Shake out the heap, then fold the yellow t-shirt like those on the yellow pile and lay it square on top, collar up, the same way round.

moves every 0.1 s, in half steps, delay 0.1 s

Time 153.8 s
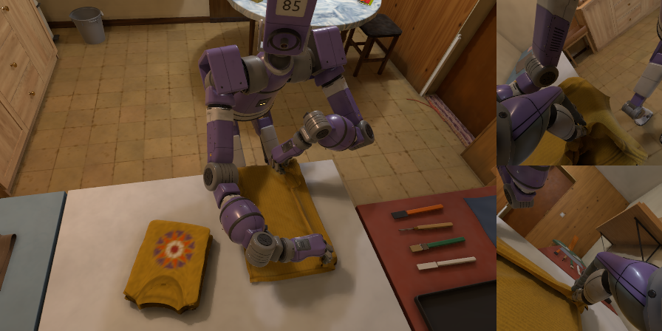C553 R570716333558581500580443518000t515540625i522552626m504551626r487547622e491701389 L545712411513599502597487518000t514461625i520449626m504450625r487453622e617700441

R484502496500502506500 L484504498
R482504497500500506500 L482504497
R482504497500500506500 L482504497
R481504495502500507500 L479504499
R481502495502502507500 L478506496
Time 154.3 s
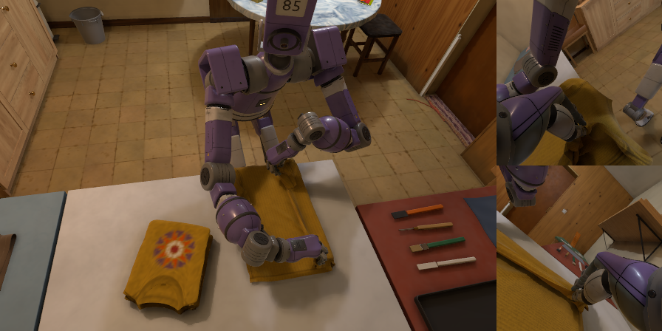C553 R565717332553585499583448517000t515540625i522552626m504551626r487547622e489700389 L540713411514599503597486518000t514461625i520449626m504450625r487453622e614700439

R480502497500502506500 L478506496e491496490
R480504497500500506500 L479504499e496488488
R482504496502500507500 L482504497e498488489
R484502496502500507500 L484504498e495494492
R488502498500500506500 L486504497
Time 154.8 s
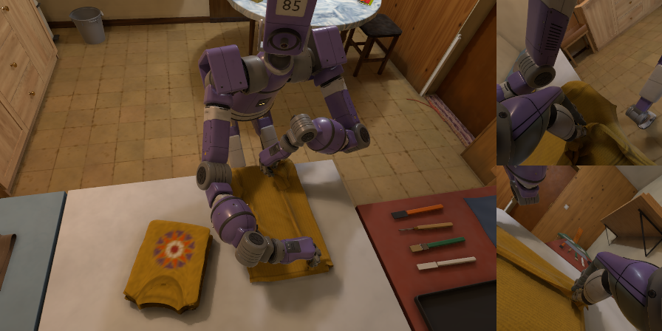C553 R560718331548588500587453516000t515540625i522552626m504551626r487547622e486699388 L534715410514599503597485518000t514461625i520449626m504450625r487453622e611698436

L492502499499500502500
R498500499
hold
hold
hold
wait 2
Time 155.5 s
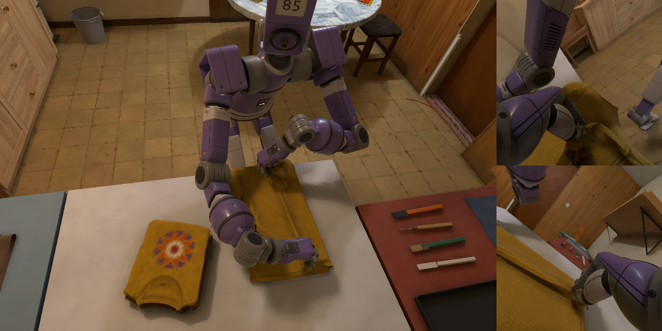C553 R558718330546589500588455516000t515540625i522552626m504551626r487547622e485698388 L533715410513599502597486518000t514461625i520449626m504450625r487453622e610699435

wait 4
R497502501 L498504499
R496504500 L496506499
R493504497 L494508500
R491504496 L492510499
R490504498 L493510497
R492506499 L494510498
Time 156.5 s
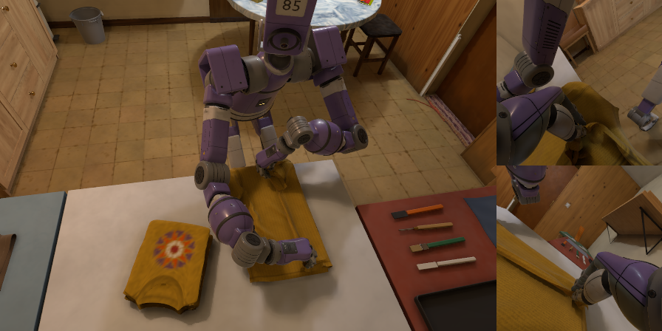C553 R557719330546589500588455516000t515540625i522552626m504551626r487547622e484699388 L532717410513599502597486518000t514461625i520449626m504450625r487453622e609699435

R493506497 L494508500
R494504498 L494506500
R496502499 L496504499
hold
hold
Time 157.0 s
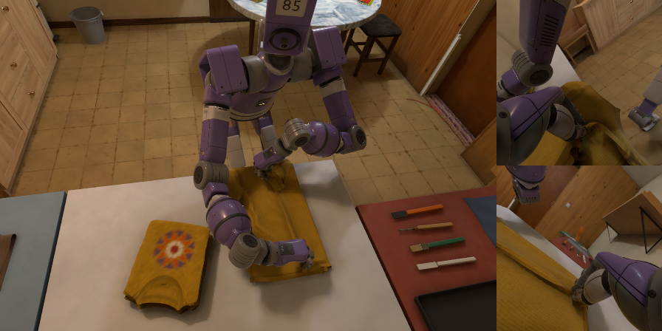C553 R555720330546589500588455516000t515540625i522552626m504551626r487547622e483699388 L530719409514599502597486518000t514461625i520449626m504450625r487453622e608700436

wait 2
Rt504534484i497480491 Lt505467484m500508495r500499500
Rt502521490i498490495m501498497r500507500 Lt503480491i500508496m500499498r499492501
Rt501499498i499508501m500510499r500513500 Lt501504499i501488501m500489500r499481501
Rt500484499i500517499m500520501r499521500 Lt501520500i501476501m500478501r499474500
Rt500481500i499518499m500517500r500515500 Lt500525501i500479500m501480501
Lt500520500i499484498m500486500r502489499
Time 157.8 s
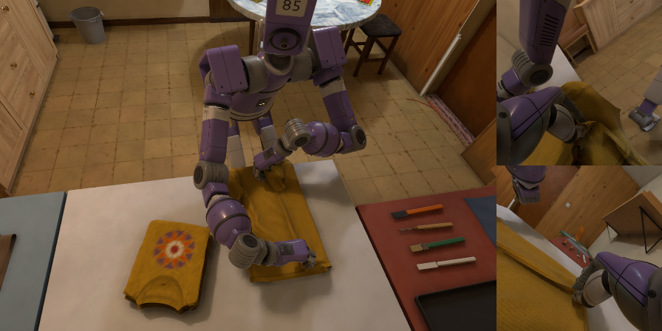C553 R555720330546589500588455516006t515539624i521558626m504560625r487559622e483699388 L530719409513599502597486518009t515464624i521439626m504440625r486437622e608700436

Rt500493500i500505500m500503499r501505500 Lt500507500i499495499m501493500r501495500
Rt500499500 Li500498500r501498500
Lt500499500m500498500
hold
hold
hold
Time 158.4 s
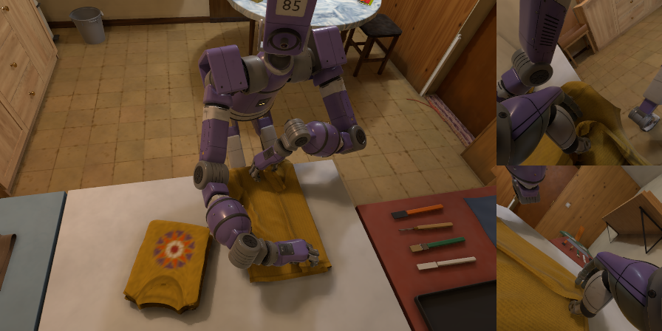C553 R555720330546589500588455516033t515523624i521570626m504571625r488570622e483699388 L530719409513599502597486518042t515482624i521424626m504425625r487424622e608700436

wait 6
R498498499 L500498500
R492490499 L498488499
R484480496 L497478501
R480474497 L497474501
R478470496 L498472499e505472481
R475468497499502502500 L500470500500498500500e513460477
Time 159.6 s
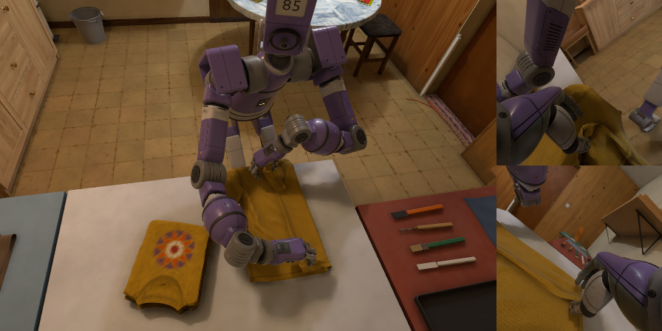C553 R552715329546589500588455516033t515523624i521570626m504571625r488570622e481698388 L530714409513599502597486518042t515482624i521424626m504425625r487424622e608698434

R473468498500502504500 L503468499500496500500e511468483
R470468501500502506500 L505466498499494502500
R467466503500502506500 L508468496499494504500
R468466505500502506500 L514468497499492504500e519472494
R467464507500502506500 L518466496499492502500e530460494
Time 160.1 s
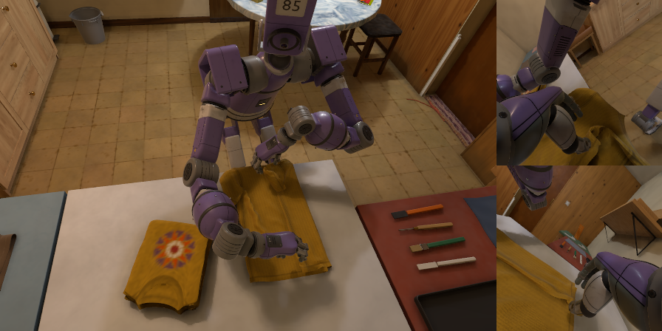C553 R543706329542591498590459514033t515523624i521570626m504571625r488570622e476695387 L531705409512599502597488523042t515482624i521424626m504425625r487424622e610691430

R467466509500504506500 L521470495499492502500e527468497
R466468511500504506500 L524472492499492504500
R465470513502502507500 L529472492499492504500
R470472512502502505500e470484501 L528474493499494502500
R472474513500502504500 L529476492499494502500
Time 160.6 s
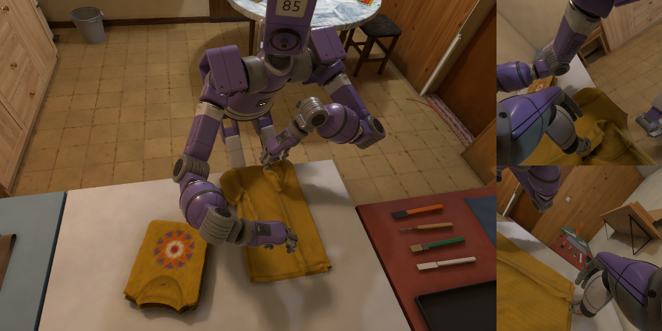C553 R534697332536593497593465512033t515523624i521570626m504571625r488570622e468692387 L538697407509600501595491530042t515482624i521424626m504425625r487424622e617684430

R471476515500502506500 L529480492499494502500
R475480514 L528484493499494502500
R481484512501500503500 L524486494499496502500
R489492507499500502500 L514492497
L505498498500498500500
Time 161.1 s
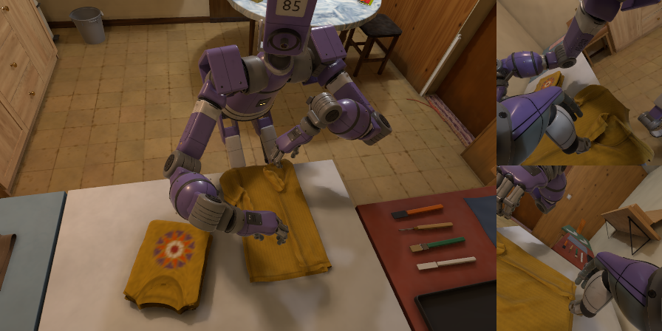C553 R527692335532595496594468511033t515523624i521570626m504571625r488570622e461689388 L545692405507600501594493534042t515482624i521424626m504425625r487424622e623682433

hold
hold
L507504505501502503500t500497500i500504500m500503500r500504500
L512508507500502506500t500491500i500510500m500509500r500509500
L517510506499502508500t500488500i500513500m500512500r500512500
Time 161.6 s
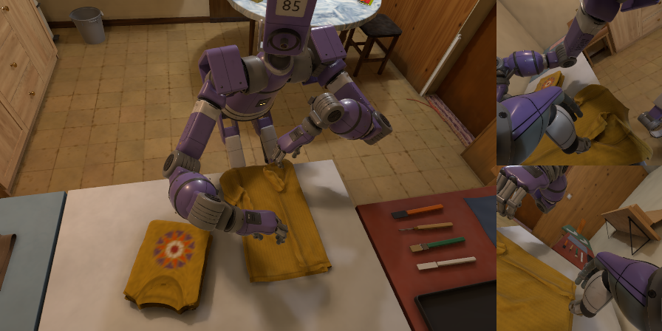C553 R527692335532595496594469510033t515523624i521570626m504571625r488570622e461689388 L546692405505600501594495534039t515481624i521426626m504426625r487426622e624682434

L519512507501502509500t500489500i500507500m500511500r500511500
L517512506501502509500t500496500i500506500m500505500r500506500
L517514506501502509500t500497500m500503500r500503500
L517516506501502509500t500499499i500503499m500501500
L517518506501502509500t500493498i500506498m500503499
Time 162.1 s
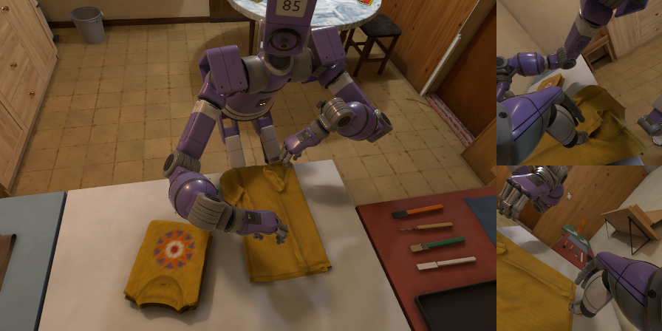C553 R527692335532595496594468511033t515523624i521570626m504571625r488570622e461689388 L550696407497600502594502533016t515469624i521438626m504438625r487438622e629688442

L512518507501504509500t500499500i500501500m500501500
L512520507500504511500t500496499i500503499m500501499
L511522504500502511500t501493498i500504499m500502499
L511524504500502511500t500501500i500498500m500499500
L509526504500504511500t500503501m500499501
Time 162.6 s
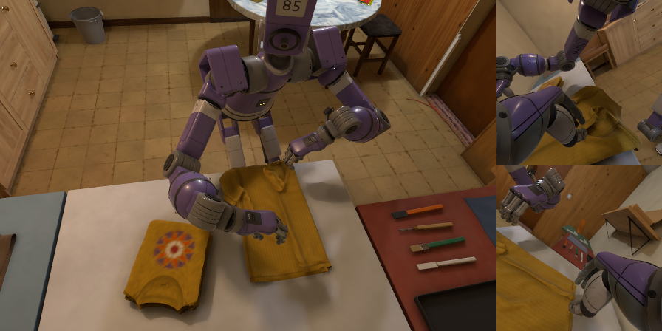C553 R527692335532595496594468511033t515523624i521570626m504571625r488570622e461689388 L553701409487599502595512530005t516462622i521444624m504440624r487439622e632693451

L507528503500504513500
L504530501501502513500
L503532499500502513500
L501540498498500512500
L496546500498498512500
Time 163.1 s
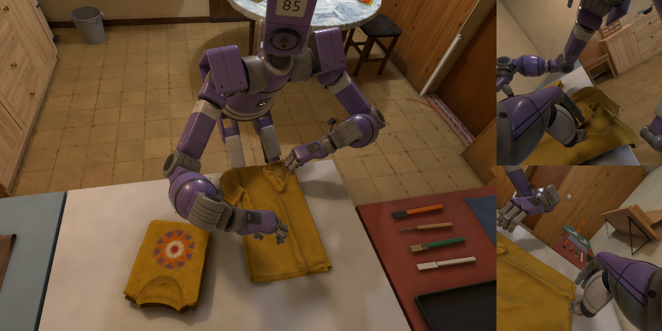C553 R527692335532595496594468511033t515523624i521570626m504571625r488570622e461689388 L554709409476597502593523528013t515467624i521439625m504439625r487439622e633700461

L494544500499498515500
L494534498497500514500
L486520497
L478508496499500504500
L468502494
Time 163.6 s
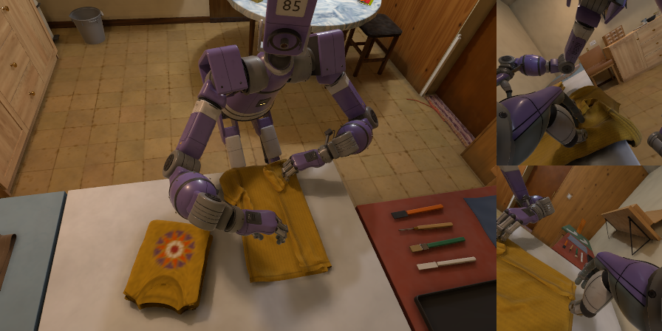C553 R527692335532595496594469511033t515523624i521570626m504571625r488570622e461689388 L551718409466594500590533528013t515467624i521439625m504439625r487439622e631706468

L460502493
L452500492
L450500492
L450500490
L454502491
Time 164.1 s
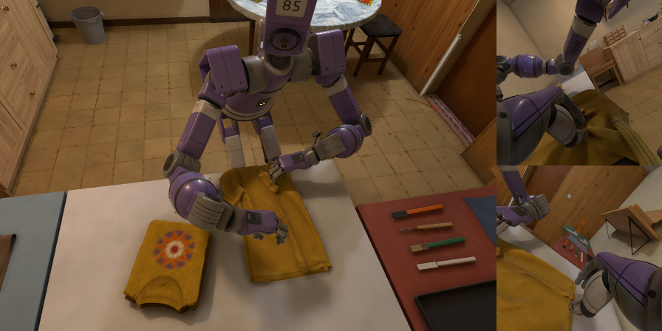C553 R527692335532595496594469511033t515523624i521570626m504571625r488570622e461689388 L539719407465594500590533528013t515467624i521439625m504439625r487439622e625709462

L455500489
L455500489
L459500489
L462500488
L466498487501500498500
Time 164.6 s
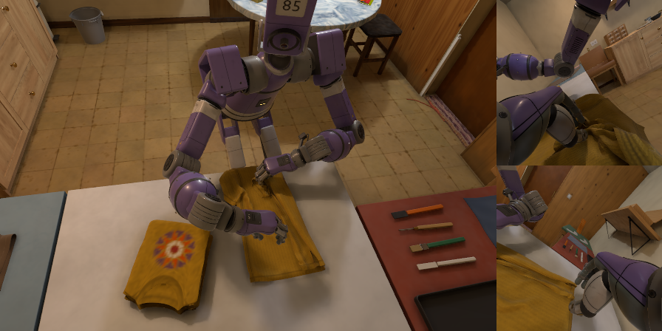C553 R527692335532595496594469511033t515523624i521570626m504571625r488570622e461689388 L527719404465594500590533528013t515467624i521439625m504439625r487439622e616711455

L468494488501500496500
L473482486501500496500
L476470485500500494500
L480464484500500494500
L487462484500500494500
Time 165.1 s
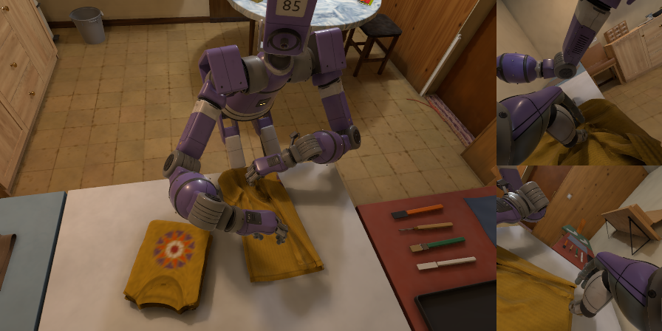C553 R527692335532595496594469511033t515523624i521570626m504571625r488570622e461689388 L520714400469595501592529528013t515467624i521439625m504439625r487439622e609709446

L494464483500498494500
L498470482500498494500
L503474482498498493500
L503474482498496493500
L504476482498496493500
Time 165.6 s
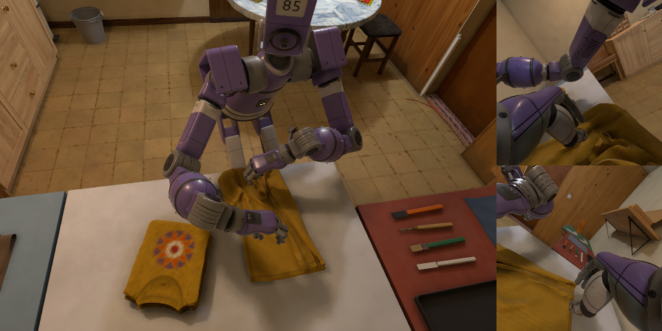C553 R527692335532595496594469511033t515523624i521570626m504571625r488570622e461689388 L519706395476597501593523529013t515467624i521439625m504439625r487439622e606703436

L505478481500496496500
L508478479500496496500
L510478480498496493500
L511480483498498493500
L511482483500498496500
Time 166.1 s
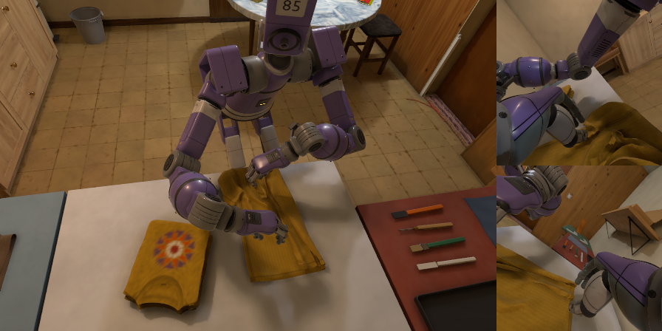C553 R527692335532595496594469511033t515523624i521570626m504571625r488570622e461689388 L521700389481598499593518532013t515467624i521439625m504439625r487439622e605696431

L511482481500498496500
L513484482498496495500
L517484483498496495500
L516486485500498496500
L510492491
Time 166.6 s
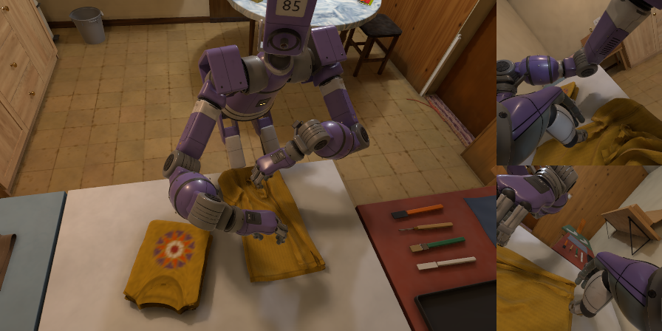C553 R527692335532595496594469511033t515523624i521570626m504571625r488570622e461689388 L525695385486599497593514535013t515467624i521439625m504439625r487439622e606691428

L503498497
hold
hold
L499506508t500504500i500496500m500496500r500496500
L499510519501502498500t500509500i500491500m500491500r500491500
L499514525503504497500t500511500i500489500m500489500r500491500
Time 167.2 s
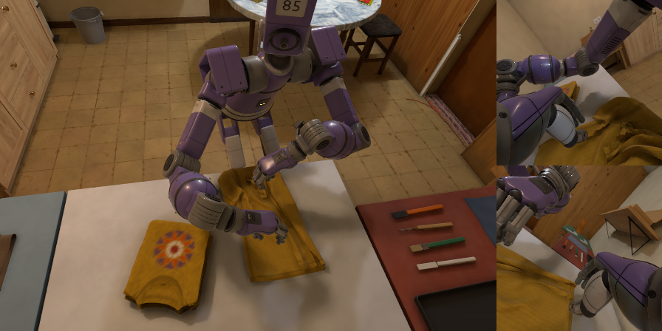C553 R527692335532595496594469511033t515523624i521570626m504571625r488570622e461689388 L526695384486599498593514535014t515468624i521438625m504438625r487438622e606690427

L500516528503504497500r500492500
L501516532503504497500
L500518534503504497500
L500518534503506497500
L500518534503506497500
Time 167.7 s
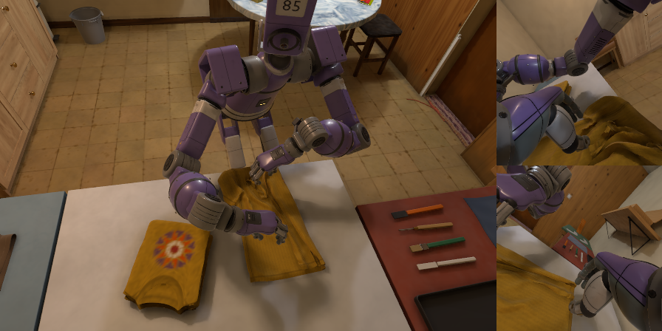C553 R527692335532595496594468511033t515523624i521570626m504571625r488570622e461689388 L526699393489599500594510532035t515478624i521428625m504428625r487427622e608693430

L501518532503504497500
L500516530503504497500
L499514525
L500512522503504499500
L500506513
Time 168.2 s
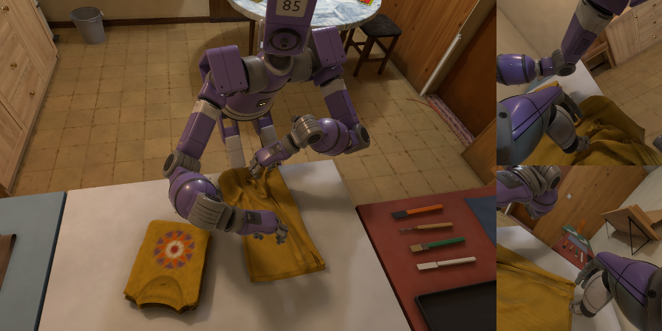C553 R527692335532595496594468511033t515523624i521570626m504571625r488570622e461689388 L526704401492600503596507528036t515478624i521428625m504428625r487427622e610696433

hold
hold
hold
L494504500499500497500r500503500
L487510501499502497500t500494500i500502500m500502500
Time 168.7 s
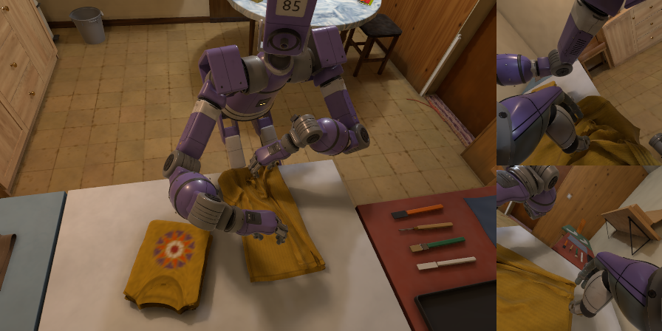C553 R527692335532595496594469511033t515523624i521570626m504571625r488570622e461689388 L526705403492600504596506527036t515478624i521428625m504428625r487427622e610697433

L483516500500502496500t500499500i500501500
L483518500500504496500t500497500i500501500
L483520500500504496500t501490498i500506499m500504499
L483522500500504496500t500501500i500499500m500501500
L485522501500504496500t500495499i500503499m500502499
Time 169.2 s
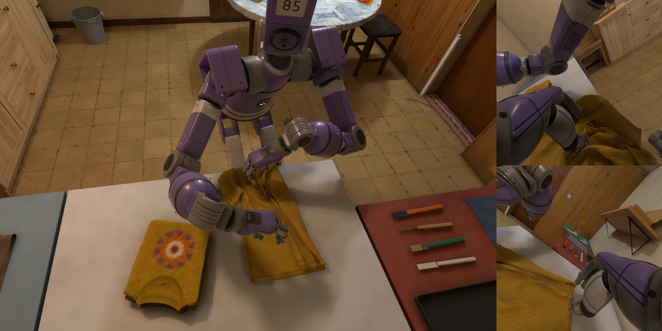C553 R527692335532595496594469511033t515523624i521570626m504571625r488570622e461689388 L522709403497600504597502524025t516471623i521431625m504431625r487430622e606697432

L489524500500504496500t499505502i500499501m500499501
L494526500t500503501
L496526500
L498526499
L500522500
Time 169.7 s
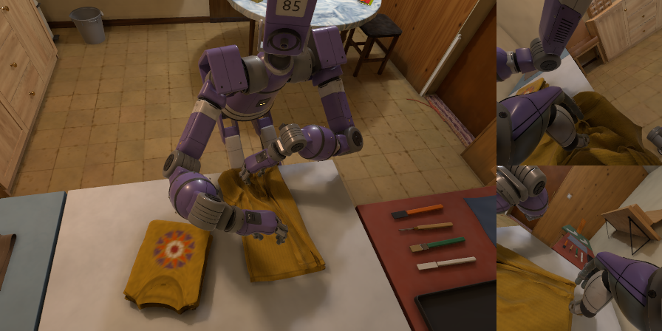C553 R527692335532595496594469511033t515523624i521570626m504571625r488570622e461689388 L519716403499600504598500522030t515475624i521431626m504430626r487430622e604699432

L500520500
L500518500
L500512500
hold
hold
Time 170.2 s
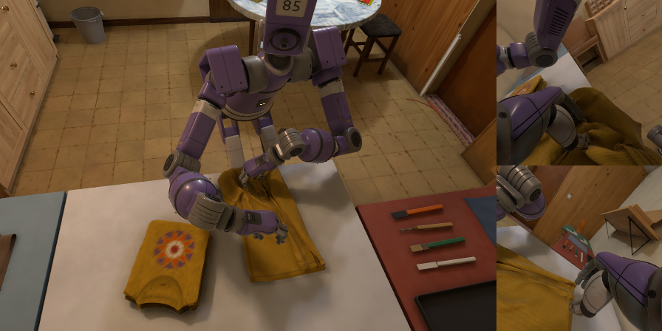C553 R527692335532595496594469511033t515523624i521570626m504571625r488570622e461689388 L519721403499600504598500522030t515476624i521431626m504430626r487430622e604702435

hold
Lt500495500i500506500m500506500r500506500
hold
Lt500495500i500506500m500506500r500506500
Lt500495500i500506500m500506500r500506500
Li500506500m500506500r500506500
Lt500496500i500506500m500506500r500506500
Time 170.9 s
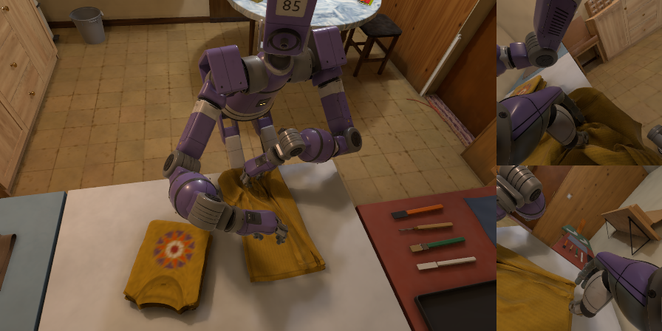C553 R527692335532595496594469511033t515523624i521570626m504571625r488570622e461689388 L519721403499600504598500522018t515470624i521438626m504437626r487437622e604702435

Lt500495500i500506500m500506500r500506500
Li500506500m500506500r500506500
Lt499495500i500507499m500506499r500506500
Lt500495500i500507499m500507499r500506499
Lt500495500i500506499m500506500r500506499
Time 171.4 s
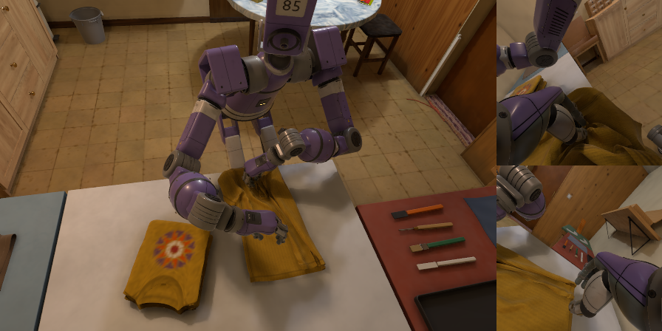C553 R527692335532595496594469511033t515523624i521570626m504571625r488570622e461689388 L519721403499600503598500522002t515464625i521447626m504447626r487447622e604702435

Lt500494500i500505499m500505500
Lt500493500r500503500
Lt500492499
hold
Lt501484494i498509497m501506497
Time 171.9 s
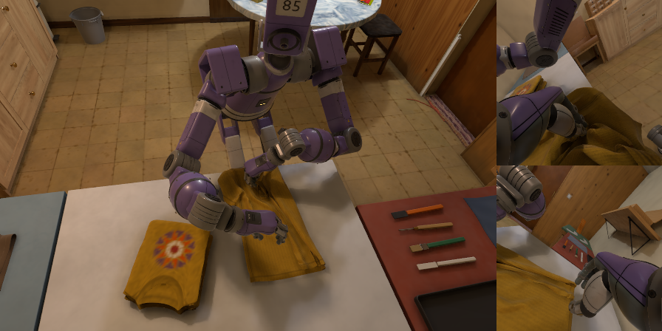C553 R527692335532595496594469511033t515523624i521570626m504571625r488570622e461689388 L519720403499600503598500522000t515461626i522451625m504451627r487453621e604702435

Lt503473488i497515493m501509495
Lt504467482i497520490m501511493
Lt505469484i497520490
hold
Lt504473485
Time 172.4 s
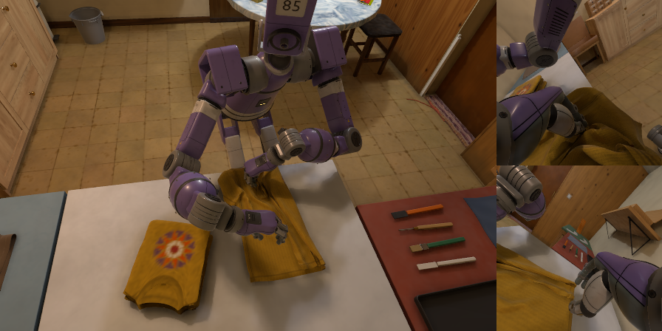C553 R527692335532595496594469511033t515523624i521570626m504571625r488570622e461689388 L519720403499600503598500522000t515454623i522450626m506454625r487453621e604702435

hold
hold
hold
Lm499508495
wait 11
L502492501
L504484501
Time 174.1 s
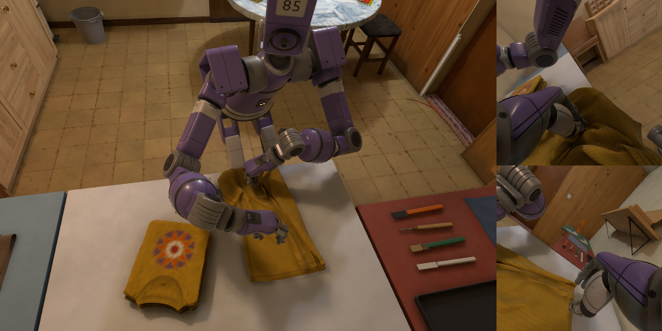C553 R527692335532595496594469511033t515523624i521570626m504571625r488570622e461689388 L519720403499600504598500522000t514453623i522450626m505454625r487453621e604702435

L508480501
L510478502
L510476502
L512474502
L514474503
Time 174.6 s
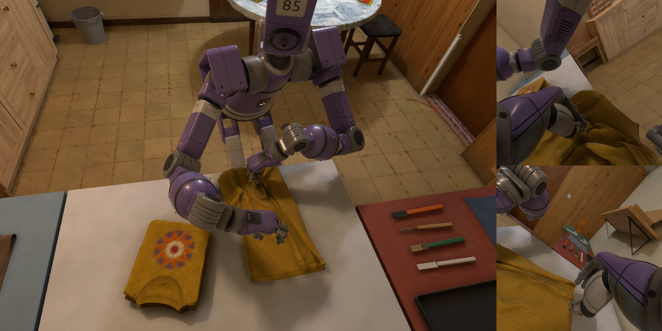C553 R527692335532595496594469511033t515523624i521570626m504571625r488570622e461689388 L522714403499600503598500522000t514453623i522450626m505454625r487453621e606699433

L516476502
L516476502t500502501i499500500m499496501r500496500
L518478504t500503500m498495501
L518480504501500498500t500504500i500499500m498495501
L518482503
